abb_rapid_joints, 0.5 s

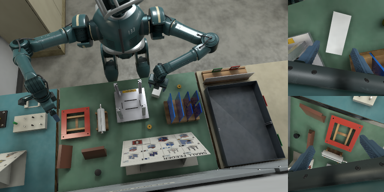R joints 123 61 -102 91 -85 97 -92, 495 -379 277, 24 -8 -97, -84 -51 -16, 110. L joints 105 51 -109 126 -85 79 -133, 358 181 85, -1 -1 -100, 44 90 -1, 76. Torso joints 405. Base. Camera 827 38 1209, -35 4 -93, 13 99 0
T_ROB_R: MoveAbsJ [122.8,61.5,-101.7,91.4,-84.7,97.2,-91.8], vmax, fine, tool0;
T_ROB_R: g_MoveTo 110.0;
T_ROB_L: MoveAbsJ [105.2,51.1,-108.7,125.7,-85.3,78.7,-133.5], vmax, fine, tool0;
T_ROB_L: g_MoveTo 76.0;
Set_torso [404.8];
Set_base [0.0,0.0,0.0];

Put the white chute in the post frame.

T_ROB_R: MoveAbsJ [123.1,61.3,-101.6,91.2,-84.6,97.5,-91.9], vmax, fine, tool0;
T_ROB_L: MoveAbsJ [98.5,49.7,-112.8,124.2,-93.7,73.2,-132.6], vmax, fine, tool0;
Set_torso [402.5];
Set_base [-0.1,0.0,0.0];
